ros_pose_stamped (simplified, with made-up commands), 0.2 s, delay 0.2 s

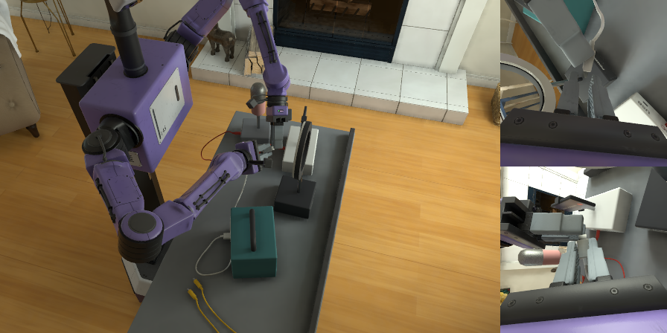R 424 30 199, 32 84 -45, 35 -54 -76, 17. L 452 66 196, 18 -64 -75, -41 64 -65, 18. Base. Camera 648 -830 1140, -20 63 -75, 96 28 -2
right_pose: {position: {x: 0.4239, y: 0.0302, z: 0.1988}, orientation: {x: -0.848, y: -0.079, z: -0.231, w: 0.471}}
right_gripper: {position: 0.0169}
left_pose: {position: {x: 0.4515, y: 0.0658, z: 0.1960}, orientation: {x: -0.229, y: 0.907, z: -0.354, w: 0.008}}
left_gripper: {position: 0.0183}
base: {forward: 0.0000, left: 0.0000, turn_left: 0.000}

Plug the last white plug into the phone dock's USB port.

right_pose: {position: {x: 0.4187, y: 0.0521, z: 0.1585}, orientation: {x: -0.882, y: -0.088, z: -0.260, w: 0.383}}
right_gripper: {position: 0.0000}
left_pose: {position: {x: 0.4885, y: 0.1105, z: 0.2253}, orientation: {x: -0.245, y: 0.911, z: -0.331, w: -0.033}}
